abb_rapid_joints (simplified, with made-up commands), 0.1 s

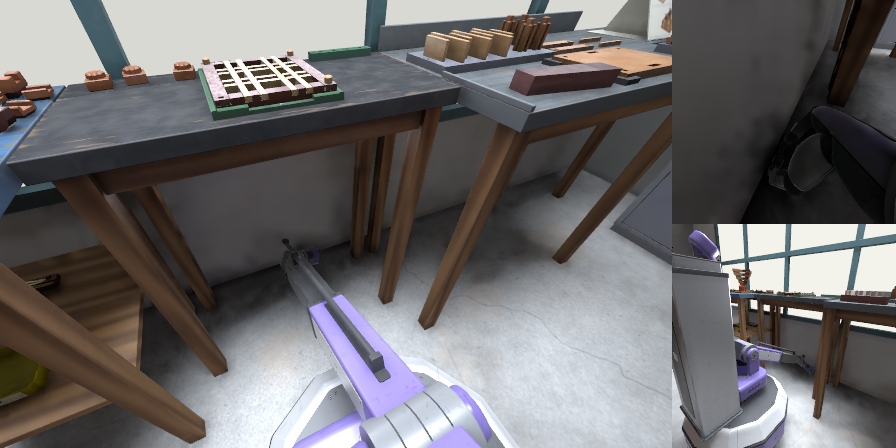R joints -2 63 278 -57 -45 137, 856 -86 15, 56 2 -82, 4 -100 0, 13, tips 15 24 122, 16 68 122, 7 36 87, -8 32 79, -18 33 71. Torso joints 15. Base. Camera 32 137 1000, 67 -30 -68, -41 -91 0
MoveAbsJ [-1.6,63.1,277.6,-57.4,-44.9,137.2], v10, fine, tool0;
g_MoveTo 12.8;
Set_thumb [15.5,24.1,121.7];
Set_index [15.6,67.7,122.5];
Set_middle [6.7,36.1,86.6];
Set_ring [-8.3,31.8,78.6];
Set_little [-18.1,32.7,70.5];
Set_torso [15.0];
Set_base [0.0,0.0,0.0];

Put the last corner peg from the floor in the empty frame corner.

g_MoveTo 9.1;
Set_thumb [15.5,28.1,121.7];
Set_index [14.6,67.7,122.5];
Set_middle [6.5,36.2,87.3];
Set_ring [-8.3,31.6,78.4];
Set_little [-17.6,32.9,70.8];
